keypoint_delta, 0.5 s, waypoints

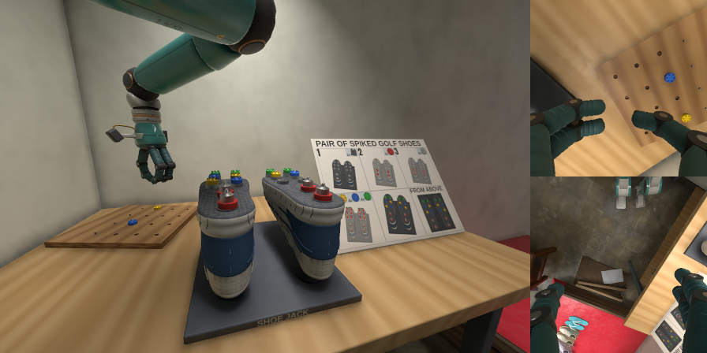R 325 -90 12, 0 100 0, -69 0 72, 126, tips 0 -75 146, 12 74 147, -12 74 147. L -285 103 447, 0 100 -1, -85 1 53, 27, tips 0 22 130, 12 -22 130, -12 -22 130. Base. Head 46 11. Camera 257, 0 19 98, 100 0 0

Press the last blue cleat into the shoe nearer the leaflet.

R500500500500500500500500500 L392604543491499496507500507t500501499i500500500m500500500 B500500500
